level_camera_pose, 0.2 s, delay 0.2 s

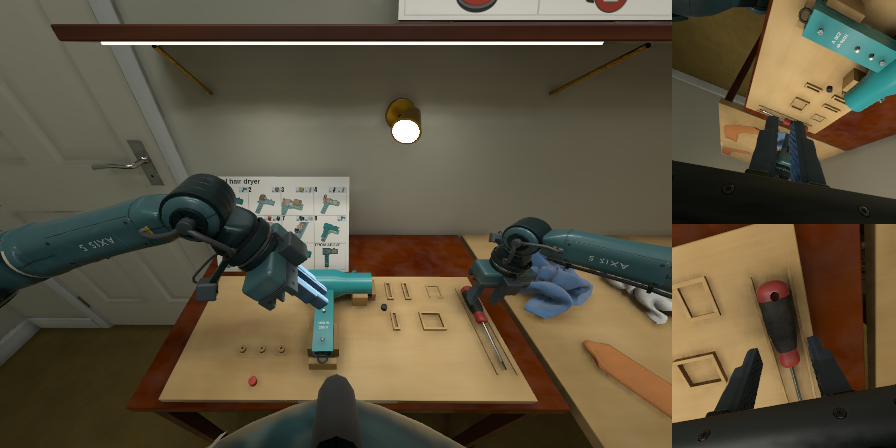R 369 493 328, 0 100 0, 100 0 -1, 46. L -28 308 211, 59 81 0, -15 11 98, 13. Base. Head 0 38. Camera 1290, 0 61 79, 100 0 0
R592623332500600500600500499046 L493577303559581500485511598013 B500500500 E500500

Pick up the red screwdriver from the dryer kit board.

R592631332500600500600500499046
